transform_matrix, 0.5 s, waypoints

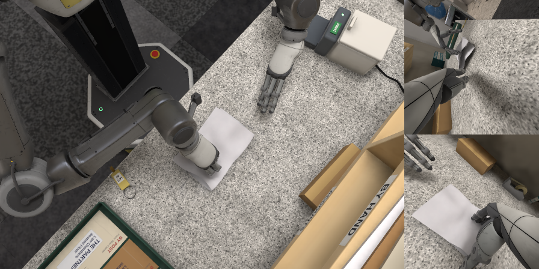R 495 -117 38, -31 -2 -95, 95 6 -31, 104, tips 9 -10 133, 25 112 135, 7 114 135, -11 113 131. L 562 204 37, 48 7 -87, -3 100 6, 38, tips 31 -105 101, 28 -152 108, 5 -165 110, -19 -157 105. Camera 623 -233 953, -15 17 -97, 75 66 -1
right matrix: -0.066 0.950 -0.306 0.495 0.998 0.063 -0.019 -0.117 0.001 -0.306 -0.952 0.038; gripper: 0.104; thumb: 0.009 -0.010 0.133; index: 0.025 0.112 0.135; middle: 0.007 0.114 0.135; ring: -0.011 0.113 0.131
left matrix: -0.874 -0.032 0.485 0.562 0.000 0.998 0.066 0.204 -0.486 0.058 -0.872 0.037; gripper: 0.038; thumb: 0.031 -0.105 0.101; index: 0.028 -0.152 0.108; middle: 0.005 -0.165 0.110; ring: -0.019 -0.157 0.105

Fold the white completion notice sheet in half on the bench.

right matrix: -0.066 0.950 -0.306 0.494 0.998 0.063 -0.020 -0.117 0.000 -0.307 -0.952 0.051; middle: 0.007 0.113 0.135; ring: -0.011 0.112 0.131
left thumb: 0.030 -0.105 0.101; index: 0.029 -0.155 0.105; middle: 0.005 -0.166 0.110
